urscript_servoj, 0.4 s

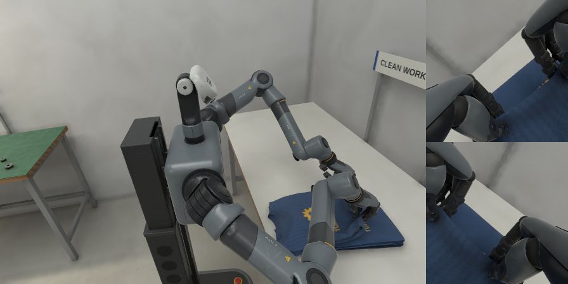R joints 47 47 -56 111 33 -70 64, 601 -60 909, 2 9 -100, 99 15 3, 2, tips 13 34 125, 24 51 125, 6 53 126, -13 49 121. L joints 105 55 -125 113 40 -35 106, 605 69 909, 1 -8 -100, -99 15 -3, 3, tips 19 -34 124, 24 -53 126, 6 -52 126, -13 -48 121. Torso joints 635. Base. Camera 128 -712 1655, -3 86 -51, 99 -3 -11
servoj([0.8118, 0.8197, -0.9829, 1.9435, 0.5768, -1.2142, 1.1109]) # right
rq_move(251) # right
set_thumb([0.013, 0.034, 0.125]) # right
set_index([0.024, 0.051, 0.125]) # right
set_middle([0.006, 0.053, 0.126]) # right
set_ring([-0.013, 0.049, 0.121]) # right
servoj([1.8322, 0.9612, -2.1803, 1.9648, 0.7040, -0.6085, 1.8482]) # left
rq_move(248) # left
set_thumb([0.019, -0.034, 0.124]) # left
set_index([0.024, -0.053, 0.126]) # left
set_middle([0.006, -0.052, 0.126]) # left
set_ring([-0.013, -0.048, 0.121]) # left
set_torso([0.635])
set_base([0.000, 0.000, 0.0000])

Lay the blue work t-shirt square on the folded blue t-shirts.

servoj([0.8799, 0.7609, -0.9883, 1.7901, 0.6651, -1.1923, 1.0360]) # right
rq_move(255) # right
set_thumb([0.019, 0.059, 0.116]) # right
set_index([0.023, 0.039, 0.121]) # right
set_middle([0.006, 0.045, 0.122]) # right
set_ring([-0.012, 0.048, 0.121]) # right
servoj([1.8387, 0.8767, -2.1837, 1.8231, 0.9045, -0.5391, 1.6997]) # left
rq_move(255) # left
set_thumb([0.019, -0.057, 0.116]) # left
set_index([0.023, -0.039, 0.120]) # left
set_middle([0.006, -0.044, 0.121]) # left
set_ring([-0.012, -0.048, 0.121]) # left
